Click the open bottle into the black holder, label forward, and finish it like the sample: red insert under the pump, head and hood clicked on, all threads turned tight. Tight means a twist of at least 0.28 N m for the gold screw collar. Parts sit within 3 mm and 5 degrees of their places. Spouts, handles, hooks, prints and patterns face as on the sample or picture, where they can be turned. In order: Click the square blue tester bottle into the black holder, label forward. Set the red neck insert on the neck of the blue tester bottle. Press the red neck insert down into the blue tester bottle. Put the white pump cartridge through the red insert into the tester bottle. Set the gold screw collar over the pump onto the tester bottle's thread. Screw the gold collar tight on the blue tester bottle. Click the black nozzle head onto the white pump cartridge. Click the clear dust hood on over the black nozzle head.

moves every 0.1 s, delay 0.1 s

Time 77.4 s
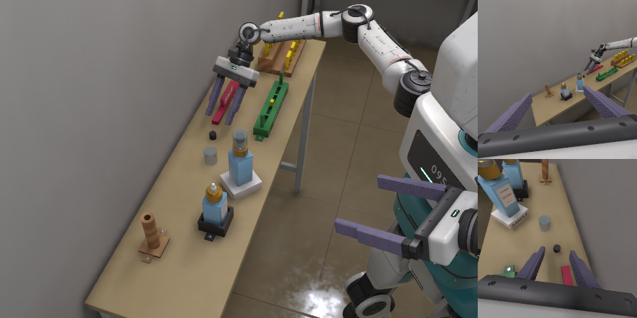C548 R478759520463577447418500557061e576692545 L546670377428539558566511575128e583707300

R491518488500500500500
R491519487
R492517487
R494513490
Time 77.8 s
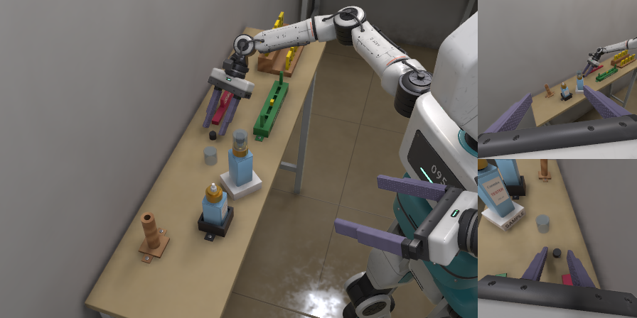C548 R475766515464577447418500557048e572693543 L546670377428539557566511575128e583707300

R496507495
hold
R500500500
hold
R500499500500500500467
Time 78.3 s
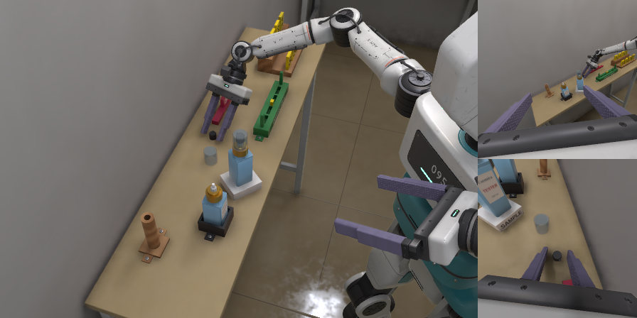C548 R474769513463577447418500557048e569693542 L546670377428539557566511575128e583707300

hold
R500500500
hold
hold
hold
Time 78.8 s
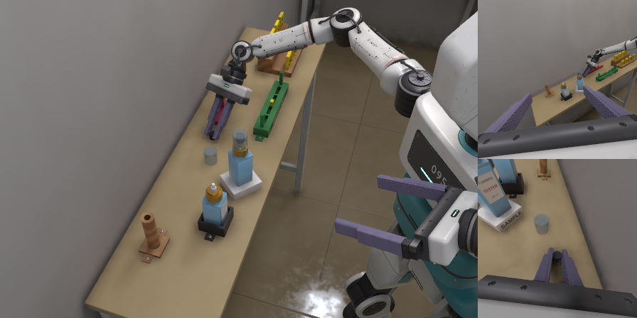C548 R474769513463577447418500557021e569693542 L546670377428539558566511575128e583707300

R500500500500500500493
R500500500500500500504
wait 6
R500493499
R500484497500502500500
R499474491500507500500
R499468484500513500500
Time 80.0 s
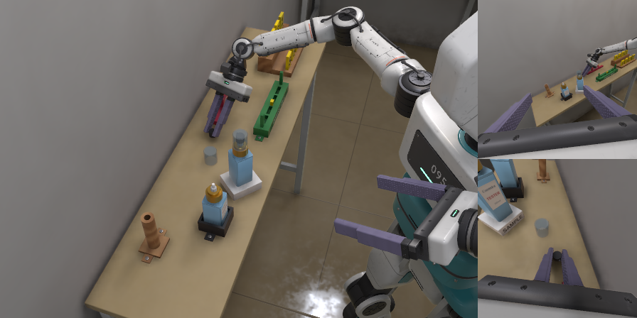C548 R474764513462577448420500560021e571693543 L546670377428539557566511575128e583707300

R498465477500519500500
R498464473499523500500
R498464471499524499500
R498464470499524499500
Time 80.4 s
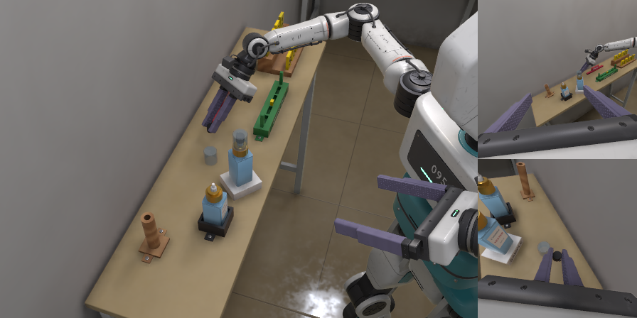C548 R473749502448577462441500581021e580691546 L546670377428539558566511575128e583707300

R498465468499525500500
R499467467500527500500
R500470465500528500500
R500474463499529500500
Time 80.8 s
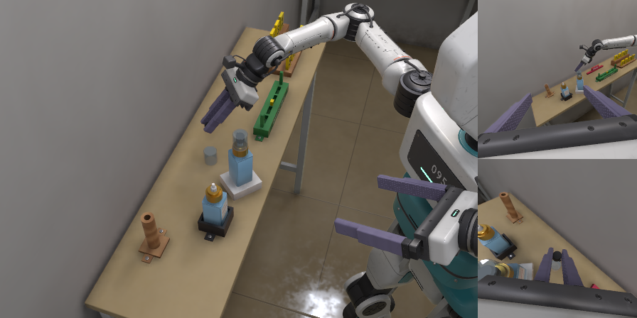C548 R472732486437577488480500598021e571690543 L546670377428539557566511575128e583707300

R501480460499530500500e441493468
R503485458500530500500e436488458
R505490456500529500500
R506496455500528500500
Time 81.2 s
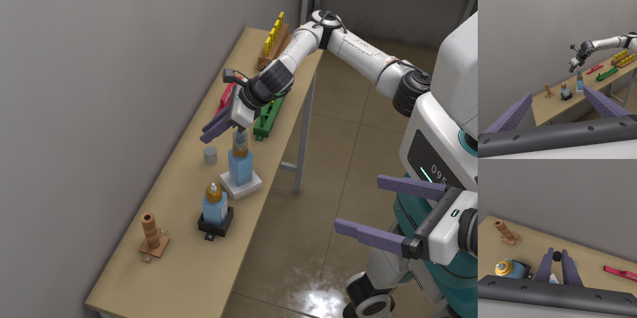C548 R473725470437576512519500598021e551688532 L546670377428539557566511575128e583707300

R507501454500527500500e450488432
R508503454500526499500e461480428
R507503457500523500500e473477432
R507502462500520500500e484478440
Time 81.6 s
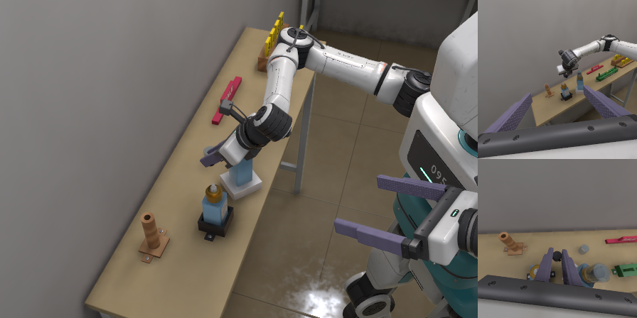C548 R476725450447577536556500583021e529681503 L546670377428539557566511575128e583707300

R506502471499515500500e492482454
R504502481499510500500e498484471
R502501490499505500500
hold
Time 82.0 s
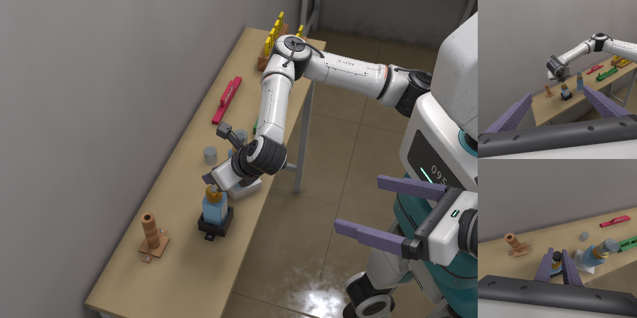C548 R478726439455577547572500569021e524672481 L546670377428539557566511575128e583707300

hold
R499501500500500500500
hold
R500500500
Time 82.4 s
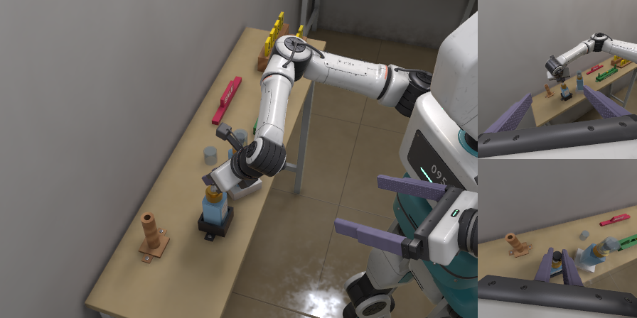C548 R478726438456577546572500569021e524672480 L546670377428539558566511575128e583707300

R500499501500504500500e501495496
R500499501500508500500e502489490
R501499499500509500500e502488487
R501499499500509501500e502489487
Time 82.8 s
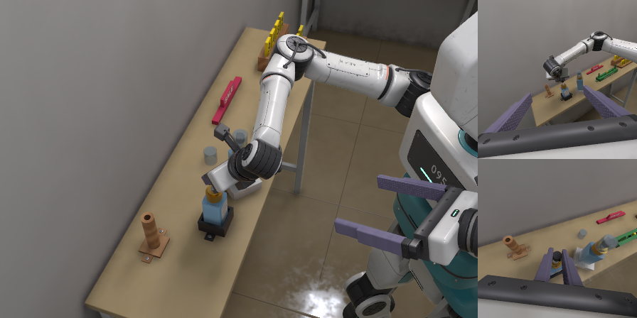C548 R478726439459577550577500563021e524670478 L546670377428539557566511575128e583707300

R500499500500506501500
hold
hold
R501505500500500499500e501498499
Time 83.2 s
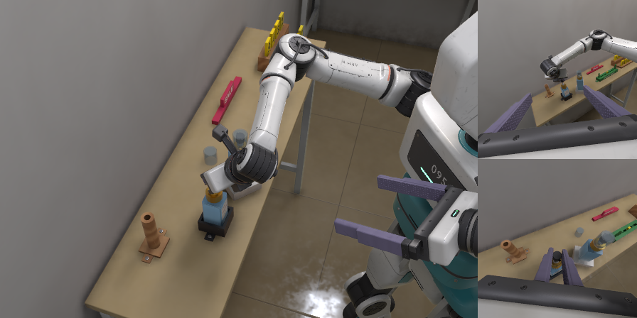C548 R478725439462576553582501558021e525667475 L546670377428539557566511575128e583707300

R501510500e501498498
R500513500500500499500e500499498
R501514500499500499500e500499499
R501516501499500498500e500500499
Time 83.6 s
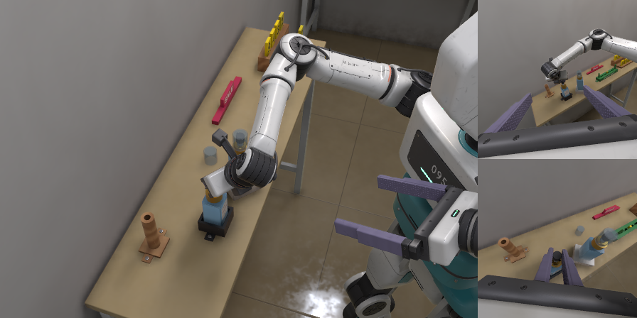C548 R478729438463576553582500557021e525667474 L546670377428539558566511575128e583707300

R501520501499500497500e499503499
R501523500499500496500e499504499
R501527500498500495500e499504500
R501528501e498507502
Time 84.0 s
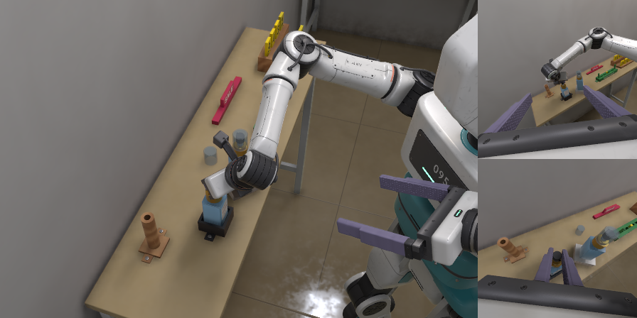C548 R478730438462576553582501557021e526665473 L547669377428539558566512575128e583707300

R501526501
R501519501498499496500
R501511501499499497500
R500509501
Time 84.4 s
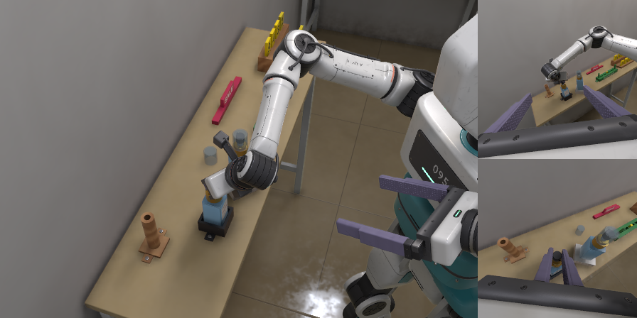C548 R478730438462576553582501557021e526664472 L547670377428539557566511575128e583707300

hold
hold
hold
R501514501499500497500
R501520500498500496500
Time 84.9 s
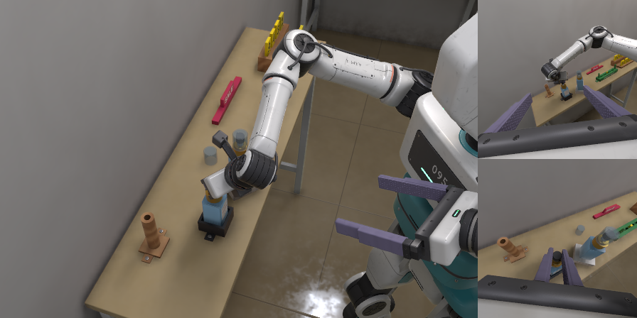C548 R478730438463576553582500557021e526664473 L547670377428539558566511575128e583707300

R501526500
R501530500497500495500
R501531500497499494500
hold
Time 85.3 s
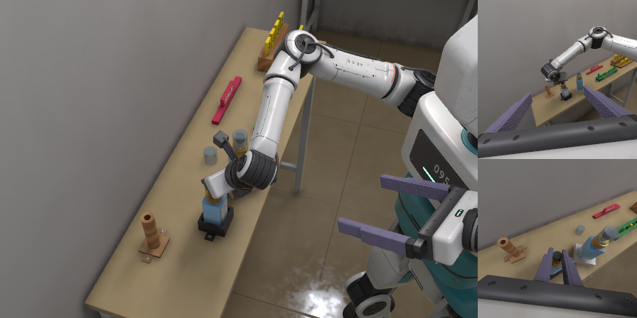C548 R478730438463576553582501557021e526664472 L547669377428538558566512575128e583707300

R501525501498499495500
R501519501
R501513501499500497500
R501509501
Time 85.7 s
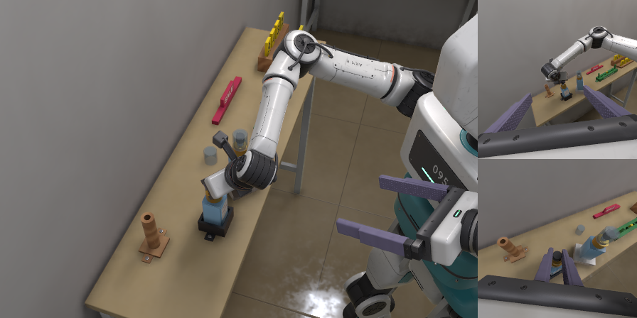C548 R478730438463576553582500557021e526664473 L547670377428539557566511575128e583707300

R500508501
R500508501499499498500
hold
hold
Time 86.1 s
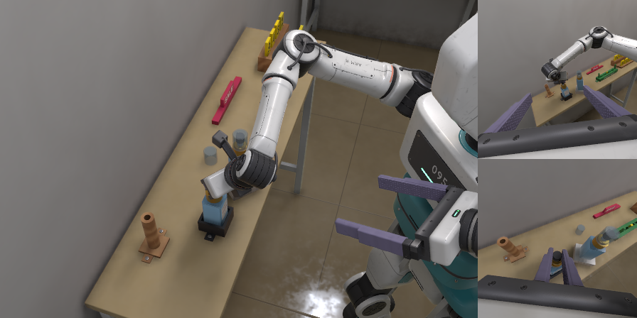C548 R478730438463577552582500557021e526664473 L546670377428539557566511575128e583707300

R500504501500500499540
R500501501500500500540
R500501501500500500540
R500501501500500500540
hold
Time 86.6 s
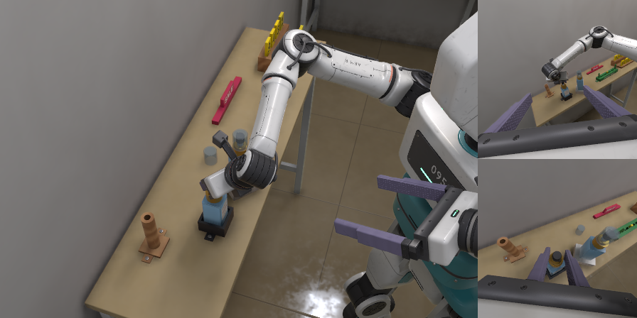C548 R478730439463577553582500557057e526664473 L546670377428539558566511575128e583707300

hold
hold
hold
hold
R500492500
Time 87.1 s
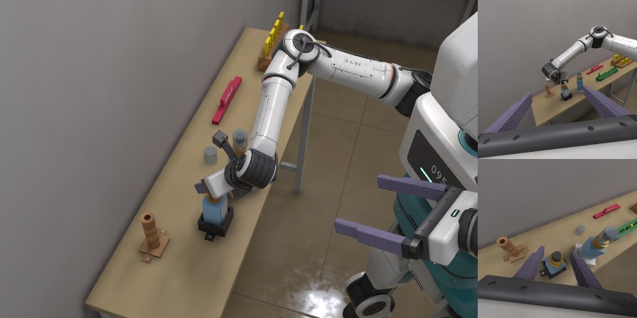C548 R478730439463577553582500557065e526664473 L546670377428539558566511575128e583707300

R499485501500499500500e505487501
R495483506500497500500e508482506
R490487513500493501500e507486515
R482495523501488501500
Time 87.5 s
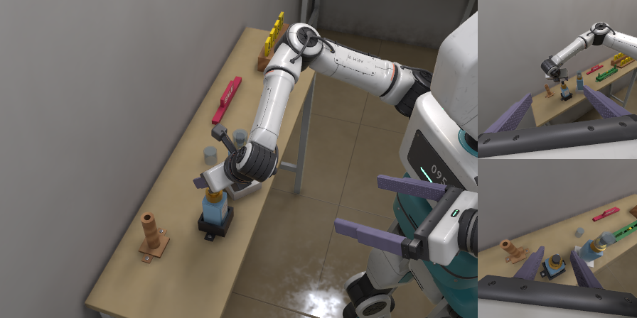C548 R477725440462577552581500559065e528659474 L546670377428539558566511575128e583707300

R477501532502484501500
R480503541502481502500
R486502546501479502500
R492501546501479502500
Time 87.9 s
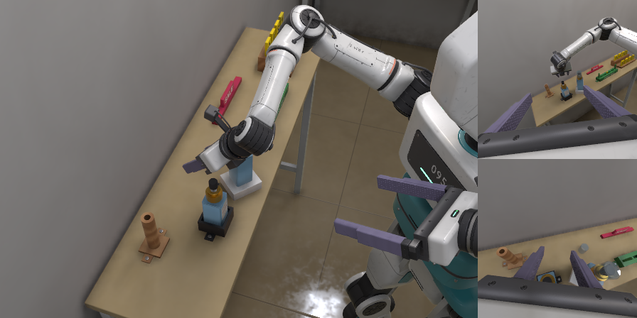C548 R469724453449575543565500576065e532658492 L546670377428539558566511575128e583707300

R496501544501481502500
R499501536501485502500
R501501528501488501500
R502500523501489501500e523524533
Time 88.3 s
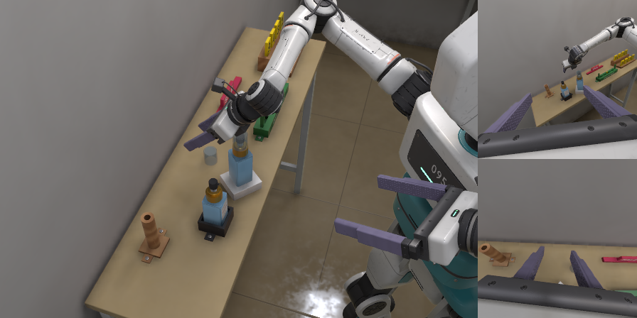C548 R467725473436572526539501592065e547667523 L546670377428539558566511574128e583707300

R502502524501489501500e526526532
R504507530501485501500e538538539
R507513535500480502500
R511523535500476503500
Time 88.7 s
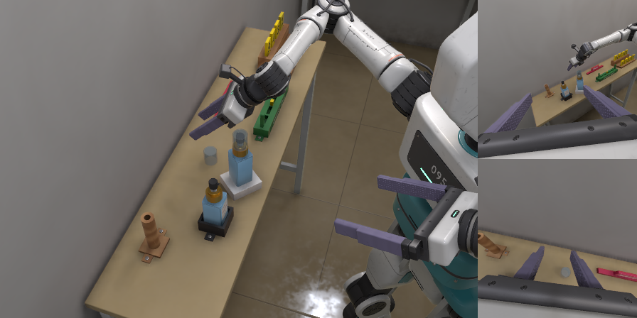C548 R469727485431571512518500598065e563684539 L546670377428539558566511574128e583707300

R515532529500473503500
R518540519500473503500
R518543510500476503500
R517542504500480503500
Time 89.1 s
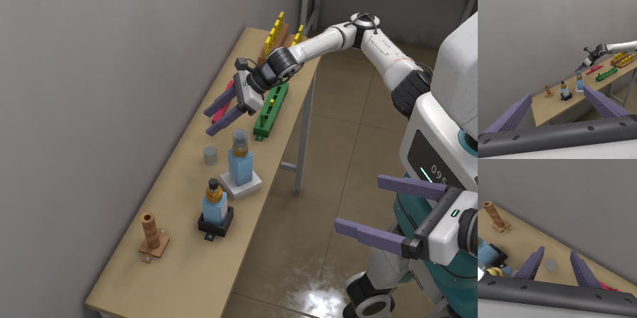C548 R475739495428568487483501599065e584701546 L546670377428539558566511574128e583707300

R515537501500483502500e525513500
R511527500500488502500e514508499
R507517499500492501500e508499501
R504509500e502496501
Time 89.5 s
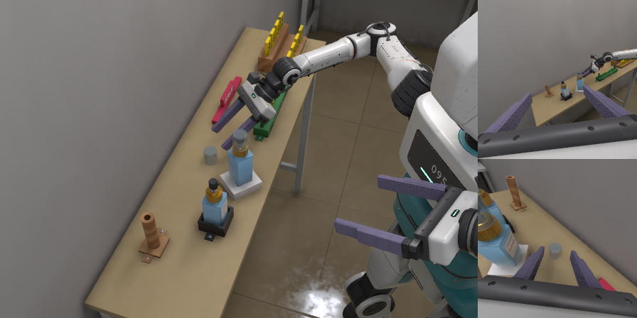C548 R481755496431565469459500591065e596706547 L546670377428539558566511575128e583707300

hold
R500500500
hold
R499501499500499500500
R496504498
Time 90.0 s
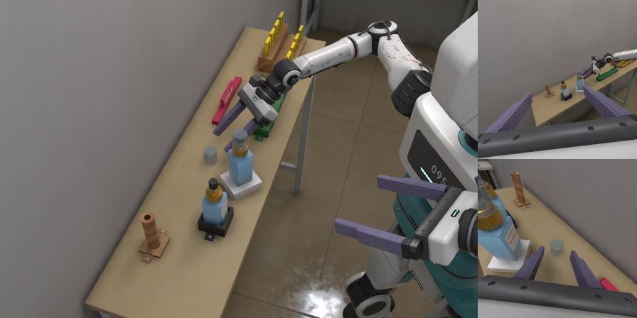C548 R482757496432566467456500590065e597705547 L546670377428539557566511575128e583707300

R493508496e488490501
R489511494e482485501
R486513492e477484500
R485514492e474485498
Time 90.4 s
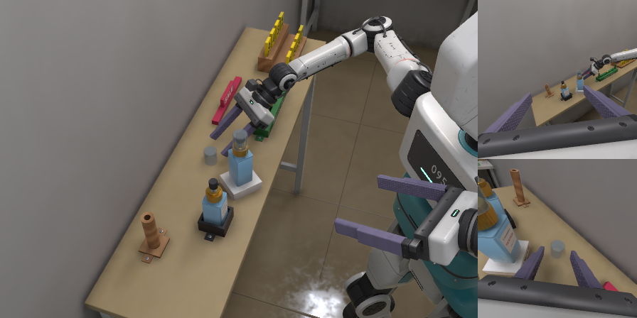C548 R479760494433566466455500589065e592702547 L546670377428539557566511575128e583707300

R486514492e475487497
R489511494e480490497
R492508496
R496504498
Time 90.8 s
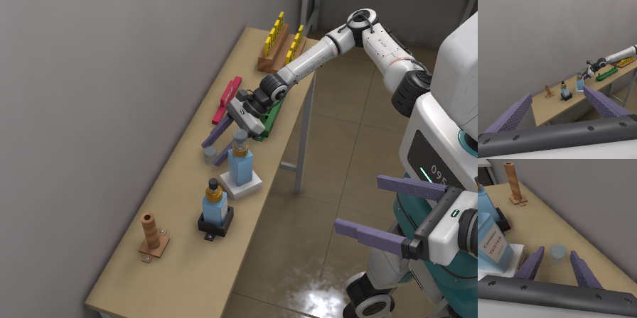C548 R473766491433566466455500589065e581696546 L546670377428539557566511575128e583707300

hold
hold
R500500500
R500500500500499500467
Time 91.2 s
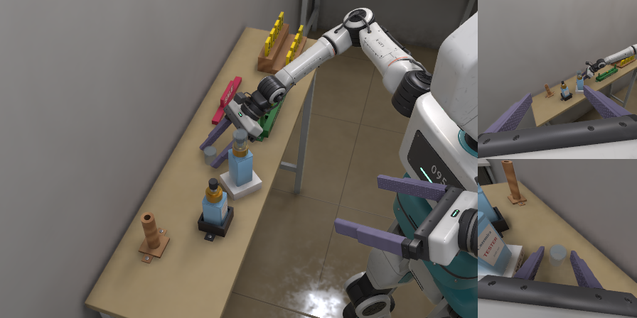C548 R472767490433566466455500589065e579695546 L546670377428539557566511575128e583707300

hold
R500500500
hold
hold
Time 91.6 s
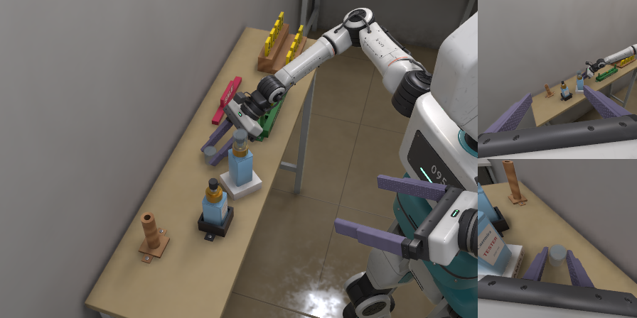C548 R472767490433566465455500589039e579695546 L546670377428539558566511575128e583707300

hold
hold
R500500500500500500493
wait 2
R500492500500501500500
R500482499
R500469497500501500500
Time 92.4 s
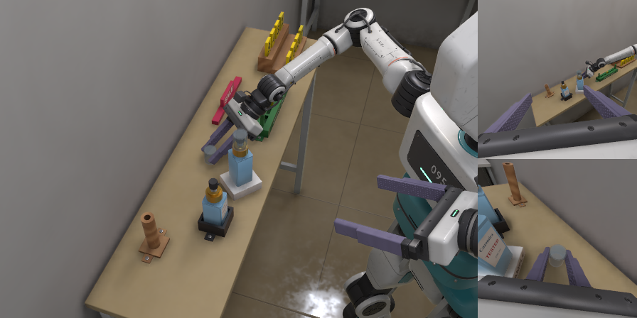C548 R472763490432565466455500589038e581696546 L546670377428539558566511575128e583707300

R501459494500502500500
R501452491500504500500
R500448489500504500500
R500447488500504500500
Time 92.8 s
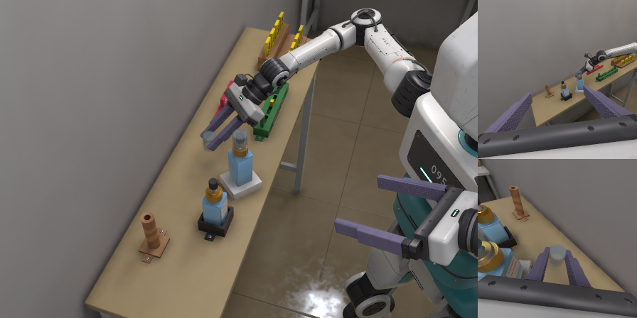C548 R472743487431565469460500591038e583696546 L546670377428539558566511575128e583707300

R501448486500505500500
R502450481500505500500
R502454475500505500500
R502462468500505500500
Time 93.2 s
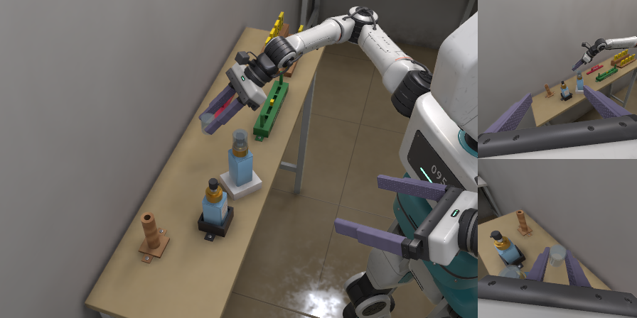C548 R473723480429566474466500594038e578694546 L546670377428539557566511575128e583707300

R503472464500505500500
R503484467500504500500
R503493472
R503498475499502500500
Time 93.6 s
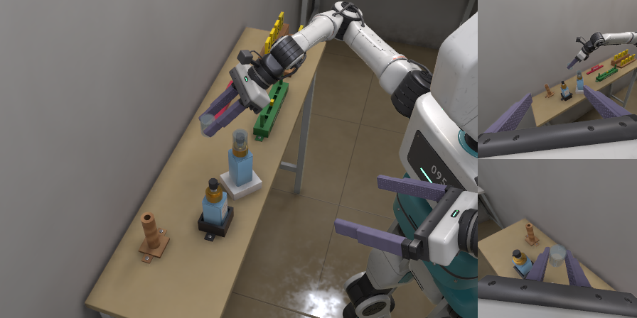C548 R474713466428566479472500596038e565687541 L546670377428539557566511575128e583707300

R503501474499502500500e482486488
R503505466500503500500e474482481
R504508458500503500500e466483472
R505515456500504500500
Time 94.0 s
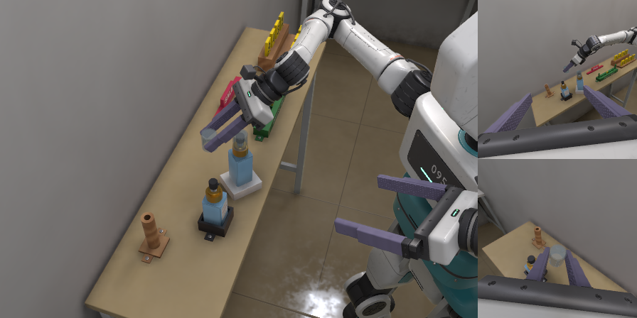C548 R476715450427566482477500597038e552679531 L546670377428539557566511575128e583707300

R504517461500503501500
R503515473500502500500
R502512484
R501507493499501500500
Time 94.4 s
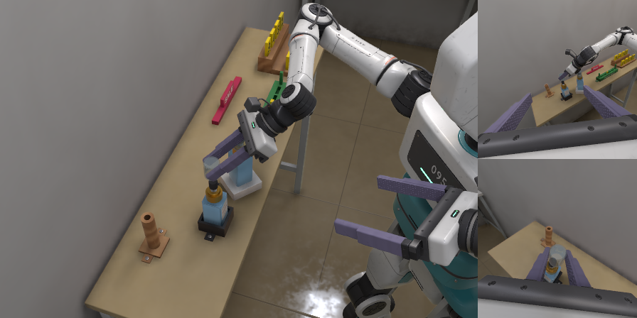C548 R477721437426566485480500598038e541677521 L546670377428539557566511575128e583707300

hold
hold
hold
R500506500501500499500
R500512499
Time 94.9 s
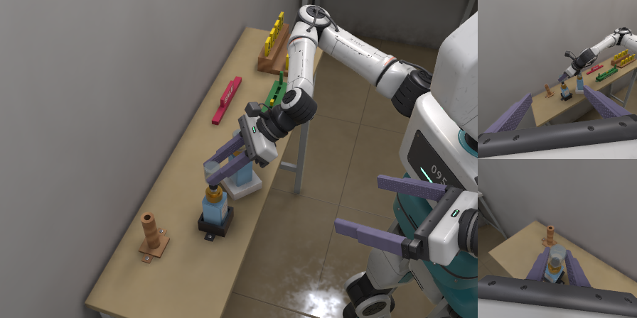C548 R477722436426565485481501598038e541677520 L546670377428539557566511575128e583707300

R500518499
R500521500
R501519500
R501514500e499502499
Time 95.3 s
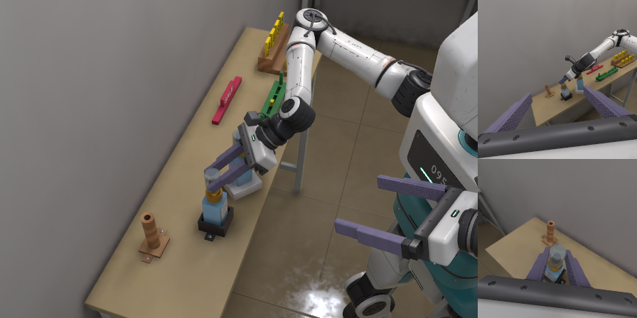C548 R477729436426566486481500598038e540680520 L546670377428539557566511575128e583707300

R500507500
R500502500
hold
hold
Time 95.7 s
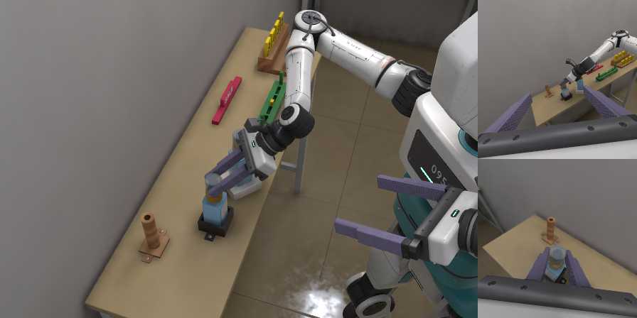C548 R477733436426566486481500598038e539680519 L546670377428539558566511575128e583707300

R500504500500500499500
R500509500
R501514500501500498500
R501518500501500496500
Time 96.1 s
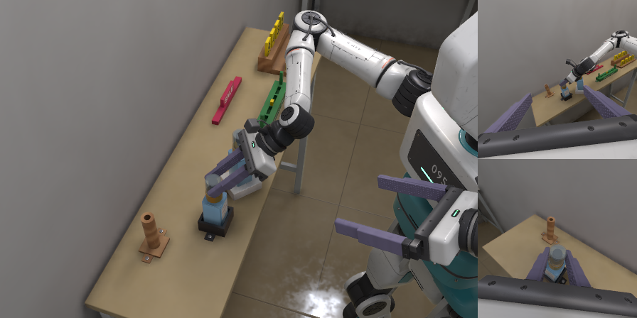C548 R477733436426566486481500598038e539681520 L546670377428539558566511575128e583707300

R501523500501500495500
R502527500501500494500
hold
R501526500
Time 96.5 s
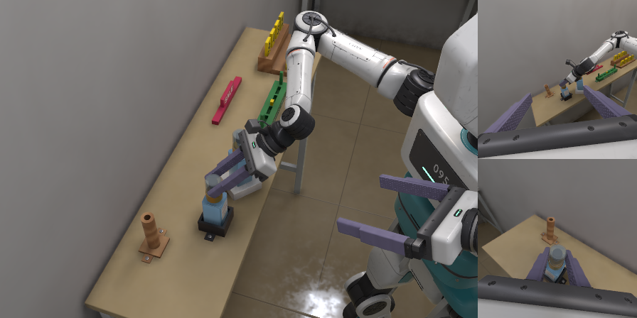C548 R477733436426565486481500598038e539681519 L547669377428539558566512575128e583707300

R501518500501500496500
R501509500501500498500
R501507500
hold
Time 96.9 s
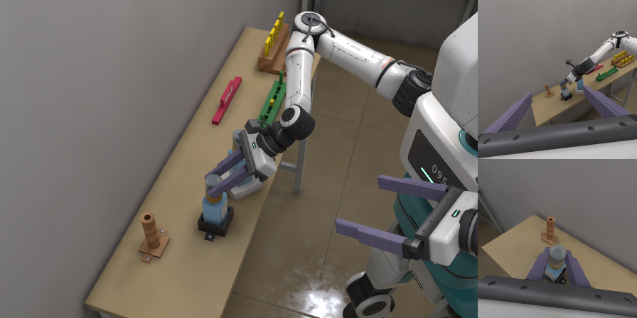C548 R477733436426565486482500598038e539681519 L546670377428539557566511575128e583707300

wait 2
R500504500500500499521
R500501500500500500500
R500500500
hold
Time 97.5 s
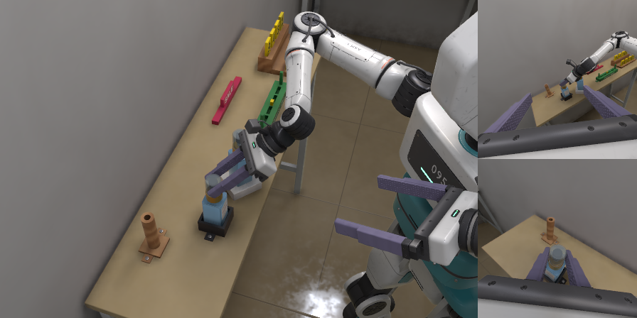C548 R477733436426565486482500598038e539682519 L546670377428539557566511575128e583707300

hold
hold
hold
hold
R500492499
